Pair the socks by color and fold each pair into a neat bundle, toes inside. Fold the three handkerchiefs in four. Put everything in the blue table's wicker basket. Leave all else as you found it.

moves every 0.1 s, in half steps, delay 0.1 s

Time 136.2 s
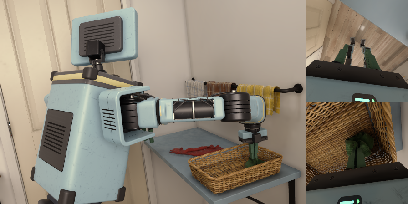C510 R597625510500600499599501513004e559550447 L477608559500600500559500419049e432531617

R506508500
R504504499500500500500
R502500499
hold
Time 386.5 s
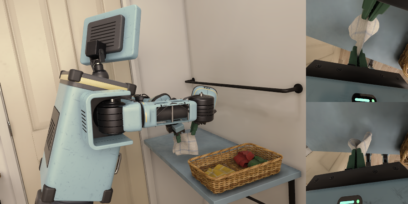C510 R538606564472594521537530412002e537554477 L517612558509593536538530412003e472563604

hold
hold
hold
hold
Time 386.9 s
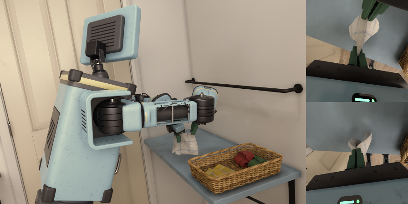C510 R538606564472594521537531412002e537554477 L517612558509593537537531413003e472563604

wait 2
B500499500
B501494498
B502488496
B503481494
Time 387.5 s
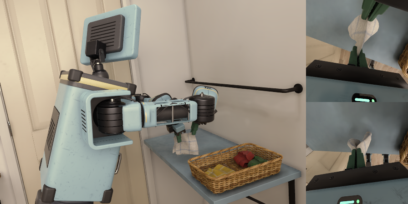C510 R539606562472594521537530412002e538554475 L518612556509593536537531412003e474563602

B504476492
B505472490
B505468489
L500500500 B505466488
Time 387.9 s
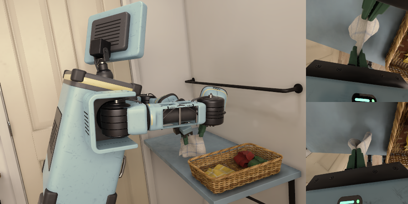C510 R548606548473594522534530411002e545554461 L527612543510593536534531411003e484563590

B505466488
B505466488
B505468489
B505471490
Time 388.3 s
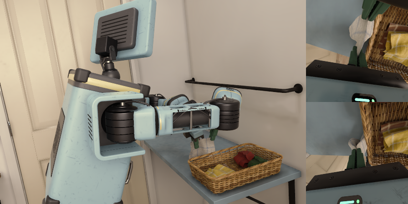C510 R559606531473594523531531410002e552554444 L537612526511593536531531410003e496563575

B504475492
B503480493
B502486495
B501492497
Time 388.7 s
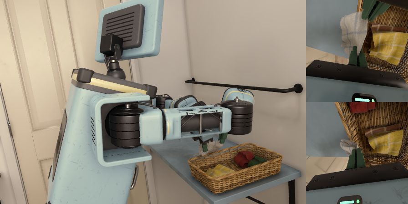C510 R565606520474594523529531409002e556554434 L543612516512593536529531410003e503563566

hold
hold
hold
hold
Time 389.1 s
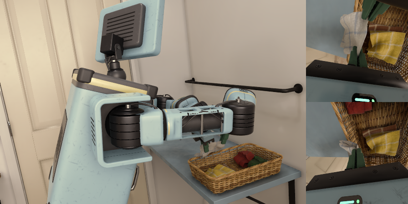C510 R565606520474594523529531409002e556554433 L543612516512593535529531409003e503563565

hold
R502504493503500501500 L502504493503500501500
R504506488504500501500 L504506488504500501500e511486483
R507510483507498502500 L509510482507498502500e517476475
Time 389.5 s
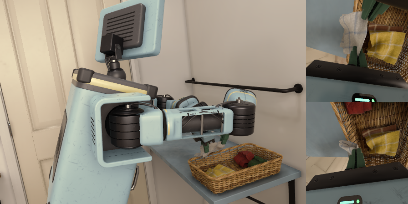C510 R565607518473593525529532410002e557555431 L544613514512592537529532410003e505562563

R510512480509498501500 L511512477507498502500e520472467
R509516478510498503500 L509514478507498502500e521472463
R509514478510500503500 L509512478507498502500e518472462
R509514478509500501500 L509512478507500502500e517474458
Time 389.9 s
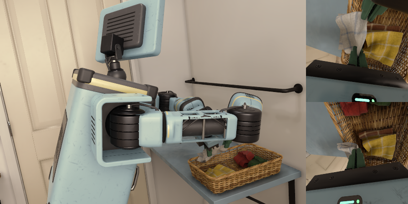C510 R567610513472591531529538412002e558558424 L546616509509590542530538412003e509556556

R509516478507498502500 L509514478509500501500e515476459
R509518478507498502500 L509516478507500502500e515480457
R509516478507500502500 L508516480507500502500e512492460
R507516478507500502500 L508514480507500502500
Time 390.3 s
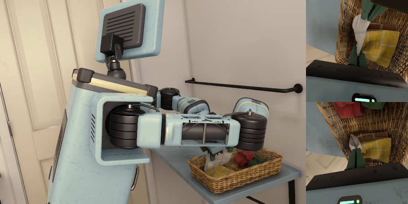C510 R569613509471589535530543415002e558561417 L548619505508588548530543415003e512553546

R507518478507500502500 L508516480507500502500
R507516478507500502500 L507516478507500502500
R509516478505502502500 L507516478505500502500
R509516478505500502500 L507516478504500501500
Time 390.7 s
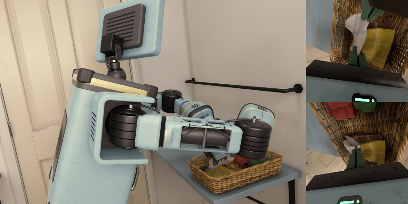C510 R571617504470587539529548417002e557565411 L550622500506585552529548417003e513555538

R507516477 L507516478
R507516478 L507516478
R508514480502500499500 L508512480
R506512485 L506510485
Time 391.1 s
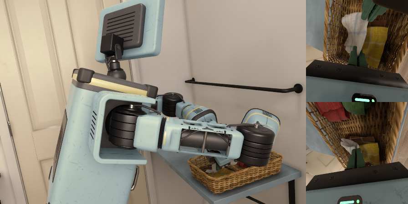C510 R573620499469586541529549418002e557567407 L551626496506585553529549418003e513558532

R505508490 L503508490503500501500
L502504495
R499500498
L500500500
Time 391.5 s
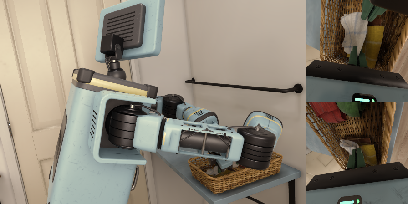C510 R573621497469586541529550418002e557568406 L552627494506584554529550418003e513559530

hold
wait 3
R502498499
hold
hold
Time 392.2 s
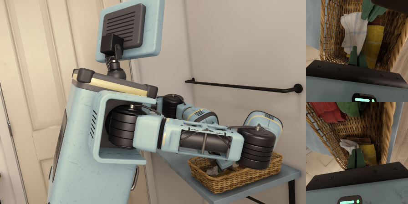C510 R573621497469586541529550418002e557567406 L552627494506584554529550418003e513559530

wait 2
R501502496500502500510 L502500495500500500510
R502502489501502502524 L504500488500500500523
R507502483 L506500481
R508500480 L505498479498502501500
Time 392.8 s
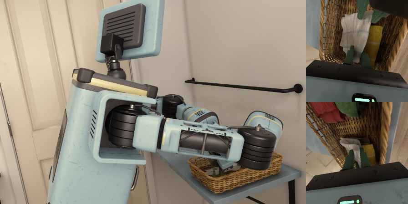C510 R574621496469585541528550418026e556568404 L552627493506584553529550418026e513559527

R504500486 L504500488e495518493
R501500496 Le494530502
L500500500e494530502
R504498492 L502496493e496520495
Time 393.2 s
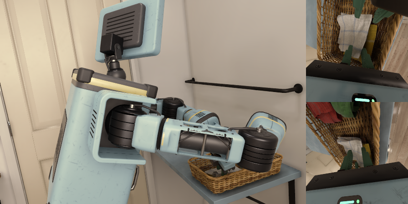C510 R575621493469585542528550418026e556568403 L553627490506585553528549418026e512564526

R507490483497500499503 L505490483499500498503e498510488
R506488481493500498500e504480492 L506488481495498498500
R504484488490500497500 L505486483490498497500
R502478495488498496500 L504482488488498496500
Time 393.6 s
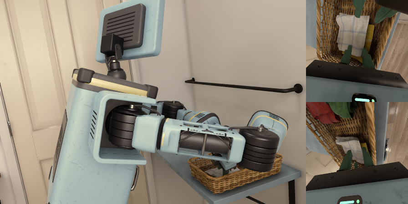C510 R576619490470587539528547416029e557564401 L554624487507586550529547417029e512565525

R502478495486496496500 L503480490486498496500
R505476496486498496500 L502476493486498496500e505482521
R503478497486498496500 L501478496488498496503
R502478499488498496500 L501480496488498496500
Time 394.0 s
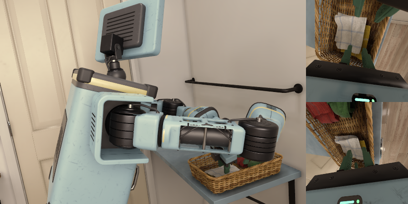C510 R577614489472591529531538413029e558560405 L555620485509590542532537413029e513562529

R503478501488498496503 L499480498488498496500e502484525
R503480501488498496500 L497480499488498496500e503482527
R501478504488496496500 L497480499488498496500
R500478506488496496500 L497480499487498498500
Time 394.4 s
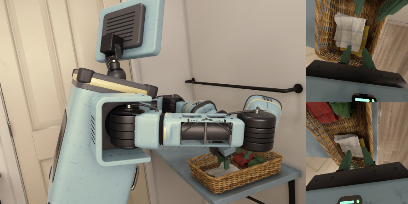C510 R577610489474594520533528410032e559555409 L555615485511594534534528410032e513559535

R501478508488498496500 L498478501486498496500
R500480511488498496500 L497480503488498496500
R500480511488498496500 L498480505488498496500
R498482511489498498500 L495482504489496498500
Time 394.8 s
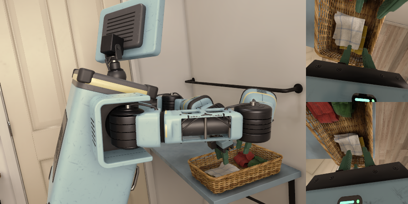C510 R577605492477597511536519409032e559551415 L554611485514596524536518409032e512558541

R498484511489498498500 L495484504490498497500
R499488509491498499500 L498488505493498498500
R500490506495498498500 L498492505495498498500
R499494504
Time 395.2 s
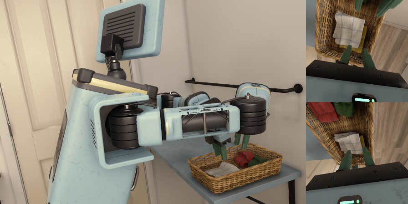C510 R577602494478598504537512408032e559549421 L553607486515597518539511408032e511558546

L500498500498500501500
hold
L500500500
hold
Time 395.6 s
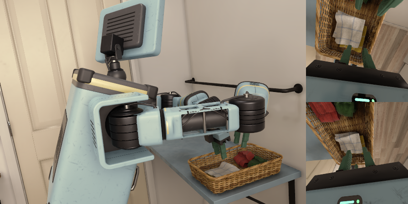C510 R577601494479598503538511408032e559548421 L553607486515597517539510408032e511558546

hold
hold
L499500498
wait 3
R502494489497506497507e500486489 L492492513499506498507
R504486475494512494517 L484484527499512498517
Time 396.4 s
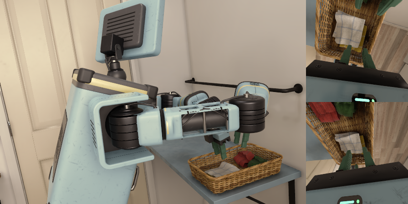C510 R577601493480598503536510407035e559547420 L552607487516597517537510408039e511558547

R502476463493520492500 L476474542497516499500
R501474453492524490510 L469472551496520499510
R499474449492526488500 L465470557496520499500
R497478450492526488508 L465472559497520499508e469486574
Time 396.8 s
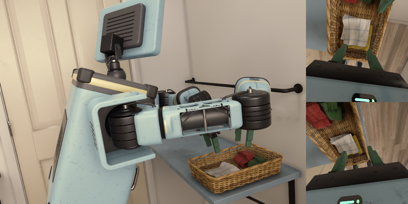C510 R577595484488599500520502402059e560543411 L546601497519597511524507403059e506556562

R495484449494526489500 L466478561499520498500e465484571
R493488449496526489505 L466484561499520498505
R489492449499526490500 L464486561500518500500
R487494450504526492506 L464488561503516501506
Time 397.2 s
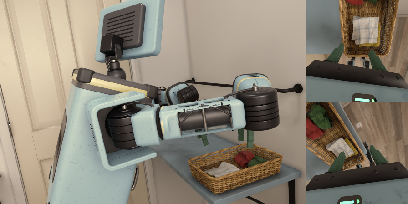C510 R575592473496600499500499400072e559541398 L538596511522597507509505401072e498554577

R485494450506528492500e487490437 L464488561505514502500
R483496451506528492505 L463488564506514500505
R480494450505528490500 L463490564504516501500
R478496448503528490505 L464492566504516501505
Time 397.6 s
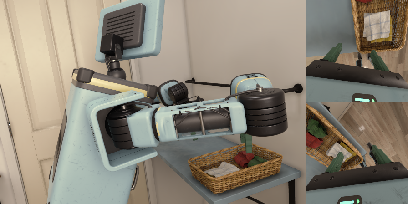C510 R572591462504600504479504402083e555539384 L530594525523597508497509400083e487553590

R475496447504526492500 L464492566504514501500
R473496446506526492506 L462492566504514501505
R470496445506528492500 L462494566505516502500e429486546
R466498446506528492504 L462494566505516502505
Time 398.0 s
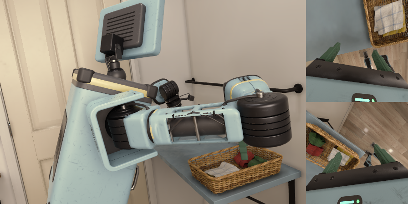C510 R566590450512599506460510409094e549540370 L522592539524597508485512402093e471551601

R468500450504524492500 L465496563504514501500
R470498455502522493500 L468498555504512501500
R477498465502518495500 L475500543504508501500
R483500474503512497500 L483500531502506499500
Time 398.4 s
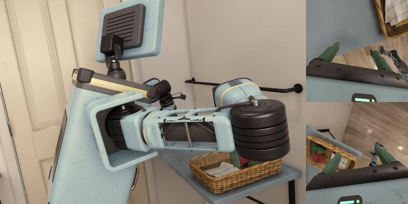C510 R559590440519598507446516418098e542541360 L515592551524597509476515404098e456550608

R491502486 L493500517
R499500496500502500503 L498500505500500500503
L500500500
hold
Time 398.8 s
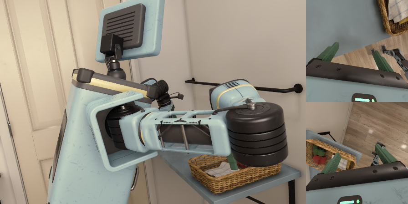C510 R558590438519598507443517419101e540541358 L514592553525596509475515404101e453550609

hold
hold
hold
hold
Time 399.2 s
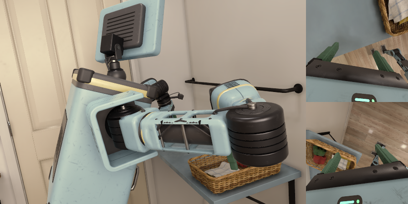C510 R558590438519598507444517419101e541541358 L514592553525596509475515404101e453550609

hold
hold
hold
